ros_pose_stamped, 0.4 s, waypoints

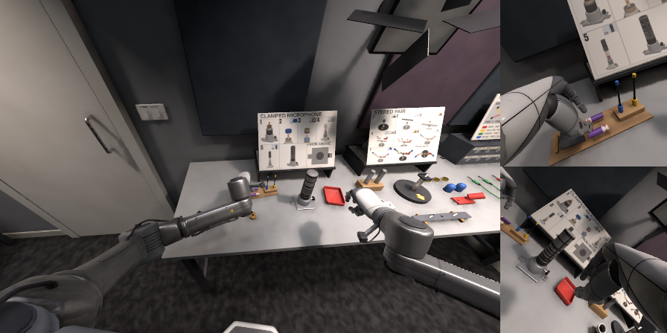R 563 -329 182, 48 -9 -88, 86 23 45, 7, tips 16 34 135, 17 66 135, 6 47 81, -11 44 72. L 709 61 74, 27 -24 -93, -94 -29 -19, 11, tips 15 -31 135, 16 -69 136, 7 -47 81, -11 -44 71. Base. Camera 139 7 708, 75 8 -66, 11 -99 0
right_pose: {position: {x: 0.5629, y: -0.3290, z: 0.1819}, orientation: {x: 0.607, y: 0.755, z: 0.120, w: 0.219}}
right_gripper: {position: 0.0071}
right_thumb: {thumb_x: 0.0157, thumb_y: 0.0335, thumb_z: 0.1345}
right_index: {index_x: 0.0167, index_y: 0.0663, index_z: 0.1352}
right_middle: {middle_x: 0.0062, middle_y: 0.0473, middle_z: 0.0806}
right_ring: {ring_x: -0.0108, ring_y: 0.0437, ring_z: 0.0716}
left_pose: {position: {x: 0.7092, y: 0.0614, z: 0.0738}, orientation: {x: 0.783, y: -0.594, z: 0.182, w: 0.014}}
left_gripper: {position: 0.0106}
left_thumb: {thumb_x: 0.0153, thumb_y: -0.0312, thumb_z: 0.1345}
left_index: {index_x: 0.0164, index_y: -0.0691, index_z: 0.1358}
left_middle: {middle_x: 0.0067, middle_y: -0.0471, middle_z: 0.0807}
left_ring: {ring_x: -0.0109, ring_y: -0.0438, ring_z: 0.0709}
base: {forward: 0.0000, left: 0.0000, turn_left: 0.000}

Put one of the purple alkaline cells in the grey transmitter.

right_pose: {position: {x: 0.5629, y: -0.3291, z: 0.1818}, orientation: {x: 0.607, y: 0.755, z: 0.119, w: 0.220}}
right_gripper: {position: 0.0074}
right_thumb: {thumb_x: 0.0159, thumb_y: 0.0336, thumb_z: 0.1346}
right_index: {index_x: 0.0163, index_y: 0.0672, index_z: 0.1353}
right_middle: {middle_x: 0.0064, middle_y: 0.0468, middle_z: 0.0805}
right_ring: {ring_x: -0.0111, ring_y: 0.0438, ring_z: 0.0709}
left_pose: {position: {x: 0.7058, y: 0.0487, z: 0.0398}, orientation: {x: 0.788, y: -0.589, z: 0.180, w: 0.013}}
left_gripper: {position: 0.0110}
left_thumb: {thumb_x: 0.0150, thumb_y: -0.0308, thumb_z: 0.1347}
left_index: {index_x: 0.0161, index_y: -0.0698, index_z: 0.1359}
left_middle: {middle_x: 0.0066, middle_y: -0.0469, middle_z: 0.0807}
left_ring: {ring_x: -0.0109, ring_y: -0.0438, ring_z: 0.0710}
base: {forward: 0.0002, left: -0.0001, turn_left: 0.000}
